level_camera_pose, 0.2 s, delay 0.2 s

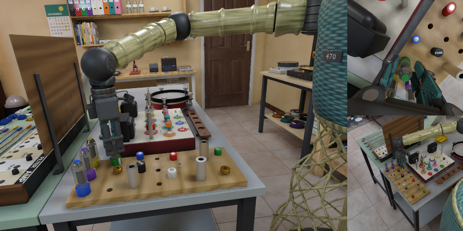R -194 279 565, 1 100 0, 41 0 -91, 40. Base. Camera 361, -2 33 94, 100 6 0
R452570391501600500541500409040 B500500500

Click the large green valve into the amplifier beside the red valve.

R451570391501600500541500409018
